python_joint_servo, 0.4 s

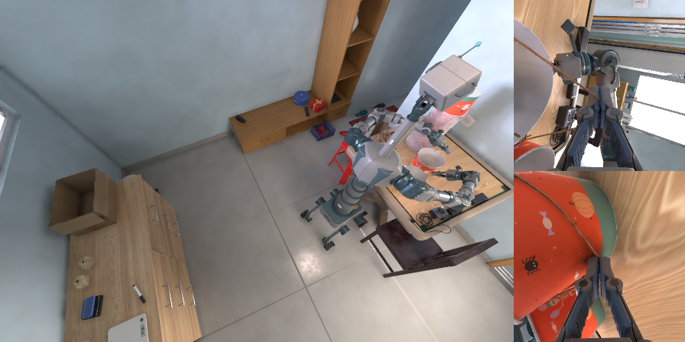R joints 68 39 -73 55 -56 85 -10, 555 -223 823, -22 73 -64, 17 -62 -77, 0. L joints 85 18 -81 88 -91 30 81, 567 -170 1042, 26 -87 -42, 11 -40 91, 0. Torso joints 327. Base. Camera -950 -280 2314, 21 47 -86, 86 -51 -6
right.servo_j([1.180, 0.684, -1.275, 0.952, -0.981, 1.480, -0.173])
right.gripper.move(0.000)
left.servo_j([1.481, 0.305, -1.419, 1.534, -1.586, 0.532, 1.418])
left.gripper.move(0.000)
torso.move(0.327)
base.move(0.000, 0.000, 0.000)

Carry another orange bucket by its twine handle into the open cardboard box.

right.servo_j([1.180, 0.684, -1.275, 0.951, -0.981, 1.481, -0.173])
left.servo_j([1.571, 0.378, -1.467, 1.604, -1.541, 0.665, 1.467])
